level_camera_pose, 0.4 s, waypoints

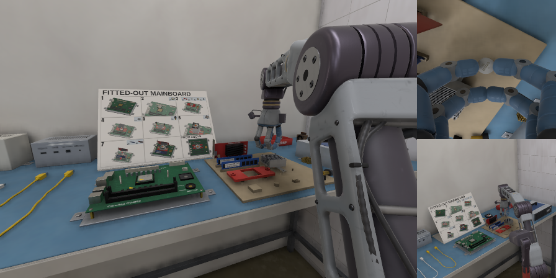R 225 170 596, 1 100 0, 71 0 70, 14, tips 18 -15 130, 18 15 131, -18 6 130, -18 -6 130. Base. Head -19 12. Camera 214, 0 22 98, 100 0 0
R556543399501600500571500570014t500500500i500500500m500500500r500500500 B500500500 E500500

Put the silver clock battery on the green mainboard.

R527537369500600500560500580000t500503499i500495498m500496498r500503498
